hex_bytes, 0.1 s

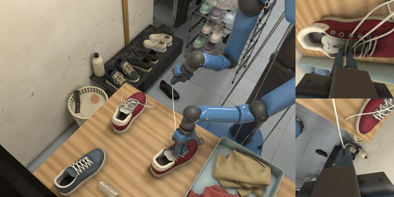R 156 1060 887, -40 90 14, -91 -39 -15, 2. L 168 1126 506, -16 90 -40, 86 33 39, 13. Base. Camera 2039, 1 81 59, 100 -2 0

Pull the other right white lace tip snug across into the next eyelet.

800800800800800800FFF8078037F280182A7FBDCA800800800
